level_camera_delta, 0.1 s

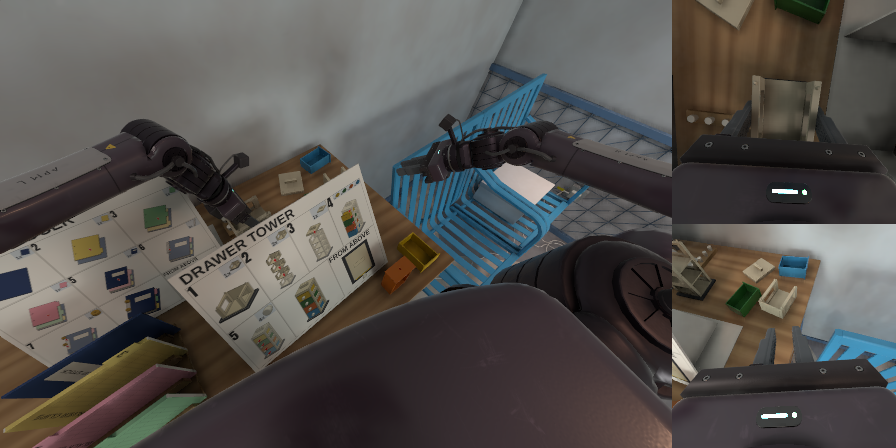R 186 482 511, -68 61 39, 50 0 87, 22. L -224 528 383, 23 95 21, 65 1 -76, 77. Base. Camera 650, 0 83 56, 100 0 0

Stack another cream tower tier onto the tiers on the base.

R500500500500500500500 L500502500500500500519 B500500500
